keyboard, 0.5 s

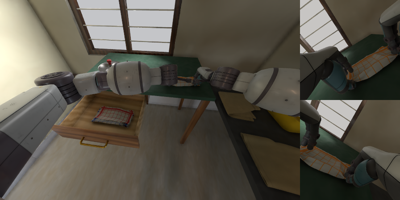R 310 403 554, 1 93 38, 10 -37 92, 0, tips 20 51 154, 32 62 155, 6 63 154. L 133 401 574, 8 92 37, -11 38 -92, 29, tips 22 -35 154, 30 -83 157, 5 -84 156. Base. Head 7 46. Camera 1237, 0 72 70, 100 0 0

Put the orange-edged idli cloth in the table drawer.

L> a1 r5 s4 k2 z39 thumb 0 2 -1 index 0 -2 -1 middle 1 -2 -2
